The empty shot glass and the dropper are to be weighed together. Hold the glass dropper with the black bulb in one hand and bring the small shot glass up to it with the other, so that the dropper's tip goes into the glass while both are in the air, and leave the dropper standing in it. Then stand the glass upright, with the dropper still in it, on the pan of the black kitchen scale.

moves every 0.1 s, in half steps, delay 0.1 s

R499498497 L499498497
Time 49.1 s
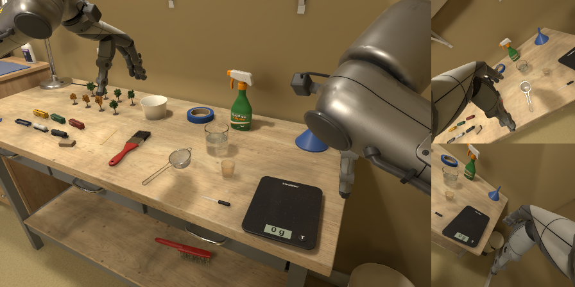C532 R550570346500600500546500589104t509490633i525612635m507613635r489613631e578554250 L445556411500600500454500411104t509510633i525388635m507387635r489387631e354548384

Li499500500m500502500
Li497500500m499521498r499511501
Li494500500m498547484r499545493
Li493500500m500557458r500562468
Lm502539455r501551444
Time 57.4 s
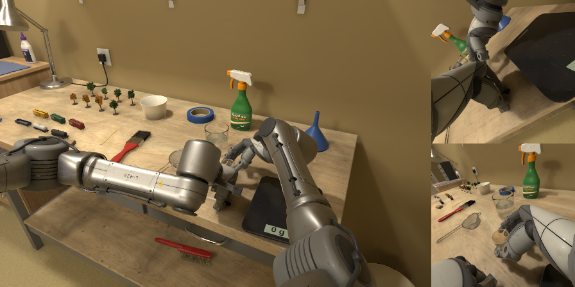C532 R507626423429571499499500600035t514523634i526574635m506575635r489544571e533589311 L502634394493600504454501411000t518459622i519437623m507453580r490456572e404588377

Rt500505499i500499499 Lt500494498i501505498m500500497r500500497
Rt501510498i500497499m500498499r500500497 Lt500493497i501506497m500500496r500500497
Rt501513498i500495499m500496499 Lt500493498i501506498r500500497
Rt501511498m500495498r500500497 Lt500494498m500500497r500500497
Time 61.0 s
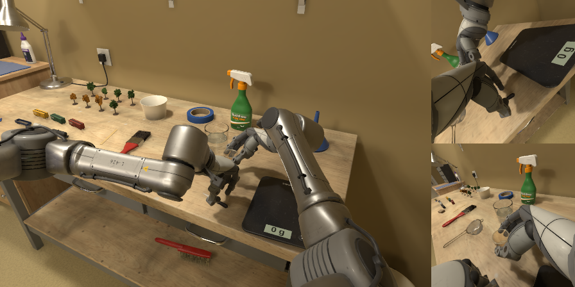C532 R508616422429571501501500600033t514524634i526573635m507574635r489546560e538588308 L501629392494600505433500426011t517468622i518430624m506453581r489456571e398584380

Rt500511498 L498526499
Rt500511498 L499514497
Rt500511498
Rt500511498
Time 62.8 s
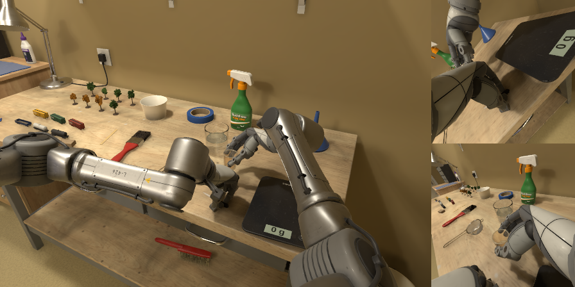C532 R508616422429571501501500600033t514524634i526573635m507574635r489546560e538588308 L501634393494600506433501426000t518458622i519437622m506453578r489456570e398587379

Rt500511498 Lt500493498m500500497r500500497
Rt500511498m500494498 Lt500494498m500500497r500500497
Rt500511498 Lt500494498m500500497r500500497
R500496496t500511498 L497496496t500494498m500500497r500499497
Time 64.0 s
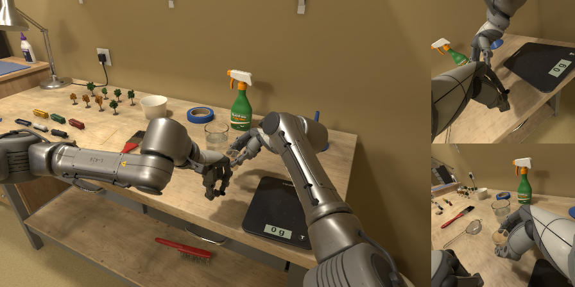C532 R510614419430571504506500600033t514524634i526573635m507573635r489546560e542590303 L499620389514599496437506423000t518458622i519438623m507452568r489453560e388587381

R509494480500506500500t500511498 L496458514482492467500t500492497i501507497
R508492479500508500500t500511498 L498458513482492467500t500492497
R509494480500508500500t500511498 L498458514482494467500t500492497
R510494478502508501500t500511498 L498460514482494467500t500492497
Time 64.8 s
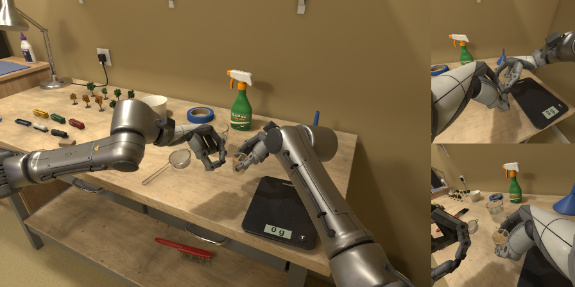C532 R514612411430570512518500598033t514524634i526573635m507573635r489546560e549595292 L500602395560577477450513414000t518458622i519438623m507452567r489453560e374598376

R511492477500508500500t500511498 L504468511482492467500t500492497
R509492477500508500500t500511498 L505470509483492465500t500492497
R510492478500510500500t500511498 L506472507483492465500t500492497
R509492477500508500500t500511498 L508476506482494467500t500492497
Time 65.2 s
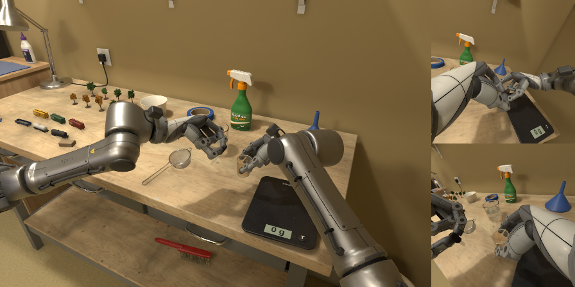C532 R517611407431571517524500597033t514524634i526573635m507573635r489546560e552597287 L502594397577556471458513410000t518458622i519438623m507452567r489453560e372606372

R508494479500508500500t500511498 L512480503482494467500t500492497
R509494482500508500500t500511498 L514482504483492465500t499492497
R509494482500506500500t500511498 L516484503483492465500t499492497
R506494483500506500500t500511498 L520490501482492467500t499492497
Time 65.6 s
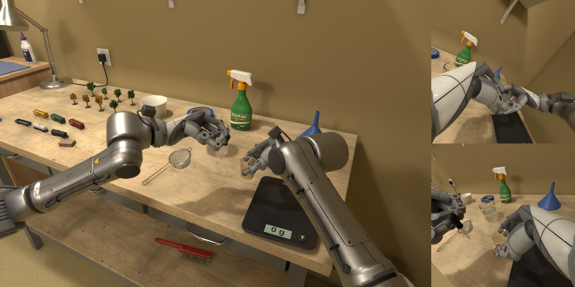C532 R519610403433571522530500595033t514524634i526573635m507573635r489546560e554599282 L505588399590532470465511407000t518458622i519438623m507452567r489453560e376617363

R505494485500506500500t500511498 L523496498481492466500t499492497
R505496485500504500500t500511498 L524498496481492466500t499492497
R505498485500504500500t500511498 L525500494483492465500t499492497
R503496488499504502500t500511498 L525500494484492468500t499492497
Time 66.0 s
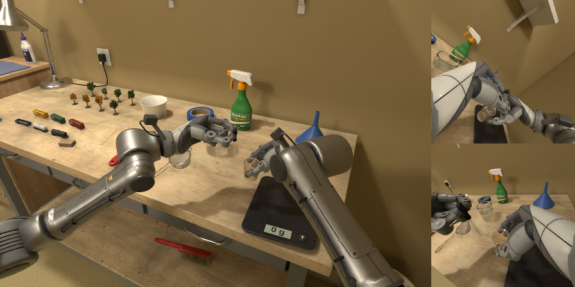C532 R521610400434571524534500594033t514524634i526573635m507573635r489546560e555601279 L510586399596506472472506404000t518458622i519438623m507452567r489453560e387628351

R502494490500504500500t500511498 L525500494485492471500t499492497
R502496492t500511498 L520500496487494476500t499492497i501508496
R501496494500502500500t500511498 L512500497491496482500t499492497
R500496496t500511498 L505498498494498488500t499492497
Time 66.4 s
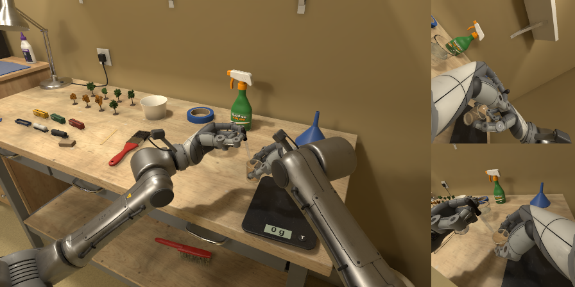C532 R522609398434571526537500593033t514524634i526573635m507573635r489546560e556602277 L515585399596483477477501403000t518458622i519438623m507452567r489453560e399635337

R498496495500502500500t500511498 Lt499492497
R498498495t500511498 Lt499492497
Rt500511498 L497498496500498500500t499492497
Rt500511498 Lt499492497
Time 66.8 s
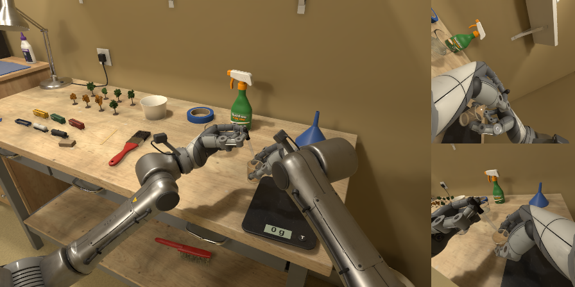C532 R523609398434571527538500592033t514524634i526573635m507573635r489546560e556602276 L516585399595477478478500403000t518458622i519438623m507452567r489453560e402636334

R498496499t500511498 Lt499492497
Rt500511498 Lt499492497
Rt500511498 Lt499492497
Rt500511498 Lt499492497
R496498500t500511498 L498498499t499492497
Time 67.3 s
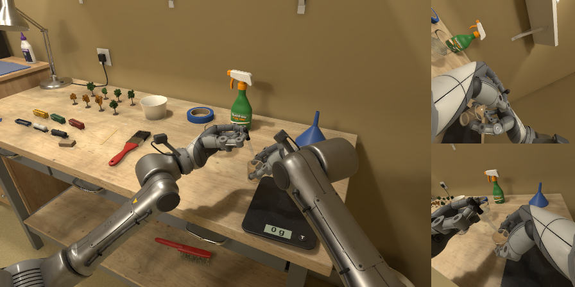C532 R523609398434571527538500592033t514524634i526573635m507573635r489546560e556602276 L516585399595477479479500402000t518458622i519438623m507452567r489453560e402636333

Rt500511498 Lt499492497
Rt500511498i500495499 Lt499492497
Rt500511498 Lt499492497
Rt500511498 Lt499492497
R496494498t500511498 Lt499492497
R494478499t500511498 Lt498492497
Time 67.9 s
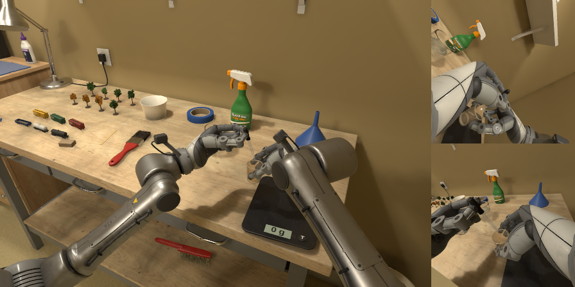C532 R523609398434571527538500592033t514524634i526573635m507573635r489546560e556602276 L516585399595477479479500402000t518458622i519438623m507452567r489453560e402636334

R493462501t500511498e508478511 Lt498492497
R491454500t500511498 Lt498492497
R492454498t500511498 Lt498492497
R492460498t501511498i499495499 Lt498492497
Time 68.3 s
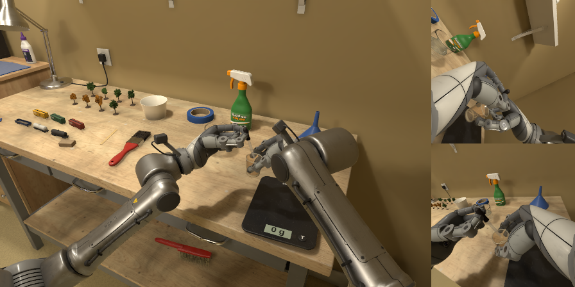C532 R522603398434571527538500592033t514524634i526573635m507573635r489546560e557599277 L516585399595477479479500402000t518458622i519438623m507452567r489453560e402636334

R493464501t501511498 Lt498492497
R493470501t501511498 Lt498492497
R494480499t501511498 Lt498492497
R495488497t501511498 Lt498492497
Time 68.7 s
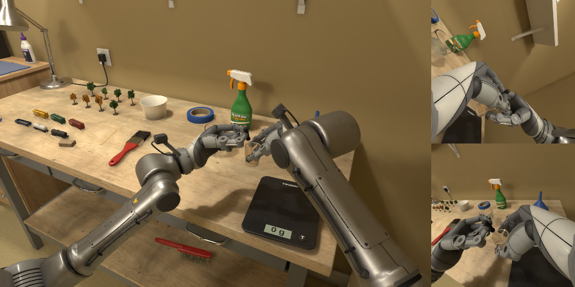C532 R521596398434571527538500592033t514524634i526573636m507573635r489546560e558595279 L516585399595477479479500402000t518458622i519438623m507452567r489453560e402636334

R496494498 Lt498492497
Lt498492497
Lt498492497
Lt498495498i501505498
L496496498t499498499i500502499
R498500499 Lt500501500i500499500
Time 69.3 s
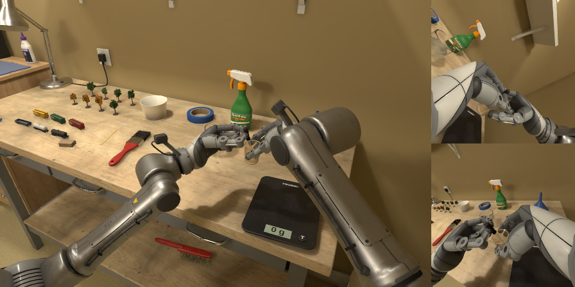C532 R520595398434571527538500592033t514524634i526573636m507573635r489546560e558595280 L516585399595477479479500402000t518458622i519438623m507452567r489453560e402636334

L496496500
R498500499 L496496500t500501500i500499500
R496500498 L496494500
R499506497 L494490499t500503500i500497500
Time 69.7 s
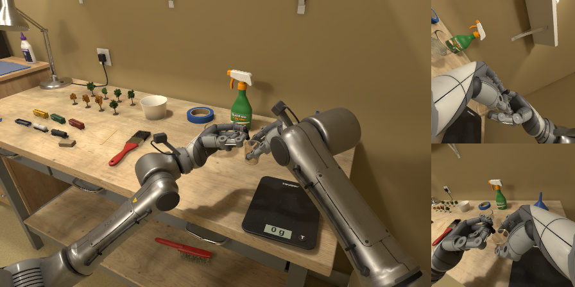C532 R521595398434571527538500592033t514524634i526573636m507573635r489546560e558595280 L516585399595477479479500402000t518460623i519436624m507452567r489453560e402636334

R504524495501502498500 L487476500t499508500i499493500m500501504r500502503
R518540491500504500500 L476464504t499509500i499493500m500502507r500501505
R540544481500508500500 L456458508i499496500m500502508r500501506e466490535
R561538474500512500500 L436458514m500500507r500501506e445490540
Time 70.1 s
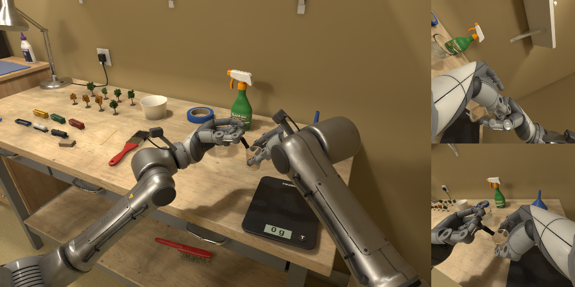C532 R522600397435571528539500592033t514524634i526573636m507573635r489546560e558597277 L513580399595477479479500402009t517466623i518430624m507453571r489454563e401636335

R572534470500514500500 L419464517i500501500m500499505r500501505e431492538
R569534471500514500500 L414470517m500499503r500502504e426492534
R558540477500510500500 L421476518500502500500r500501502e430490531
R542546482500508500500 L433480515m500500501e439488526
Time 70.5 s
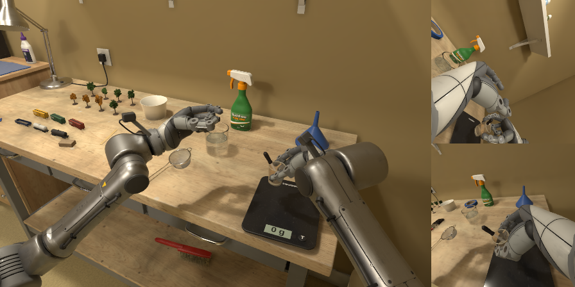C532 R537608392438571534548500588033t514524634i526573636m507573635r489546560e561601267 L498573403595478479479500402012t516469623i518429624m507453579r489456570e388635342

R522550491 L450486512m500500501e453488520
R506546496 L468490507
R498534499 L484492501
R496520498 L494496499
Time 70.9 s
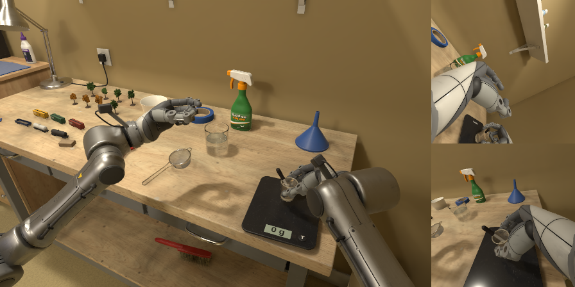C532 R543619390439570536551500586033t514524634i526573636m507573635r489546560e560605263 L487570405595478479478500402012t516469623i518429624m507453580r489457571e377633346

R497510496
hold
R498500499
hold
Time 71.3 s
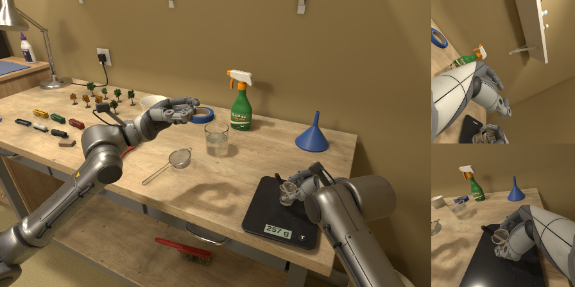C532 R543622390439570536551500586033t514524634i526573636m507573635r489546560e559606263 L487570405595478479478500402012t516469623i518429624m507453580r489457571e377633346

Rt501508498i499496499m499496498
Rt500502500i500499500m500499500
R499498497t500499500i500501500m500501500
hold
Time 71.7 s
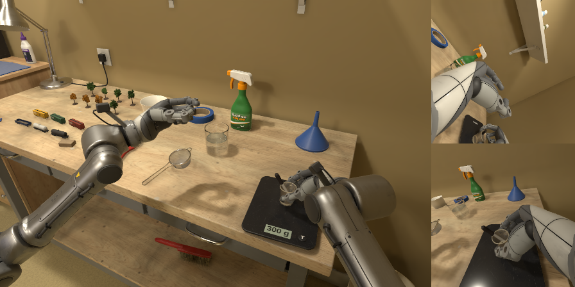C532 R543622390439570536551500586033t514523634i526573636m507573635r489546560e559606263 L487570405595478479478500402012t516469623i518429624m507453580r489457571e377633346

R499496497i500501500m500501500
R501496498t500499500i500501500m500501500
R504492495t500497500i500504500m500504500
R511480490t499493500i500509500m500508500r500499504
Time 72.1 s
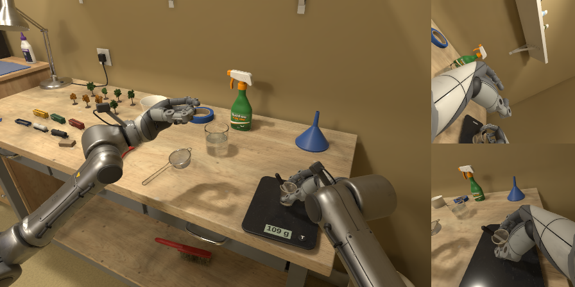C532 R544622390439570536551500586036t514522634i526574636m507575635r489546560e559606263 L487570405595478479478500402012t516469623i518429624m507453580r489457571e377633346

R521468483t499491500i500511500m500511500r500499506
R531456477i499509500r500499506
R537444473t500498500r500499506
R539434474r500499505
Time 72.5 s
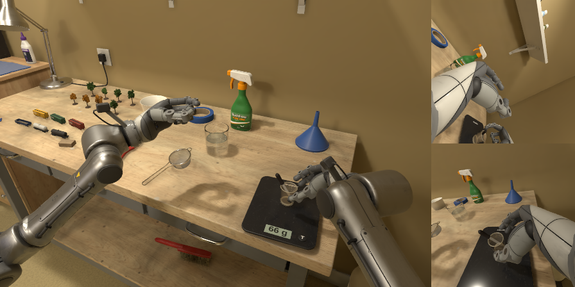C532 R548616387439571536551500586056t513513634i526586636m507586635r489545566e562602260 L487570405595478479478500402012t516469623i518429624m507453580r489457571e377633346

R539428474m500501500r500499503
R536430475r500499502
R530440479
R521456483
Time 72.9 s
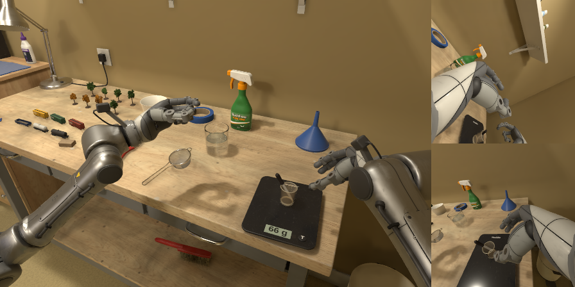C532 R557602382439570536551500586058t513514634i525587636m507588635r489543571e568594256 L487570405595478479478500402012t516469623i518429624m507453580r489457571e377633346

R514470489
R505484494
hold
hold
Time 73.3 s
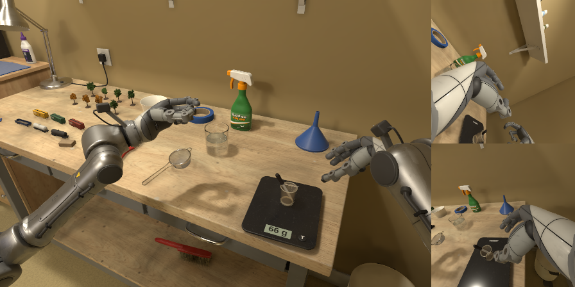C532 R561595380439570536551500586058t513514634i525587636m507588635r489543571e570590255 L487570405595478479478500402012t516469623i518429624m507453580r489457571e377633346

hold
hold
hold
hold
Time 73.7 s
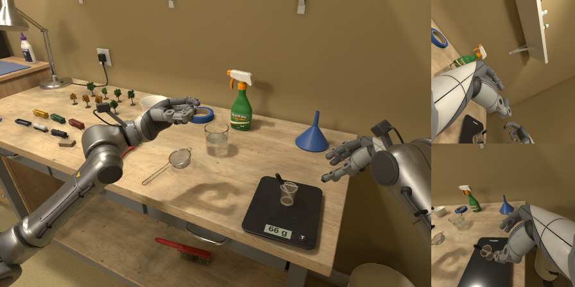C532 R561595380439570536551500586058t513514634i525587636m507588635r489543571e570590255 L487570405595478479478500402012t516469623i518429624m507453580r489457571e377633346

hold
hold
hold
